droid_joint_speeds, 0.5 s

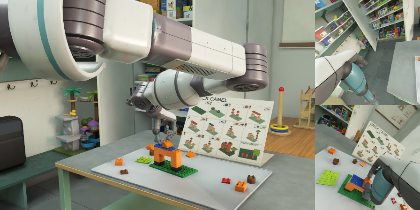R joints 88 47 -95 106 31 -83 102, 725 -234 123, 6 -5 -100, 84 -54 8, 8, tips 24 38 133, 26 77 135, 9 56 79. L joints 94 51 -59 118 54 -106 73, 683 237 465, 0 0 -100, -93 -37 0, 119, tips 22 14 152, 30 -130 154, 6 -130 154. Torso joints 521. Camera -559 -514 522, 96 23 -18, 24 -97 -1

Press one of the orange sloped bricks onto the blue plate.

[-0.05, 0.01, 0.02, -0.06, 0.03, 0.11, -0.01, 1.00, 0.000, 0.000, 0.000, 0.000, 0.000, 0.000, 0.000, 0.000, 0.000, 0.00, -0.01, 0.00, -0.01, 0.00, 0.00, -0.01, 0.00, 0.000, 0.000, 0.000, 0.000, 0.000, 0.000, 0.000, 0.000, 0.000, -0.001]
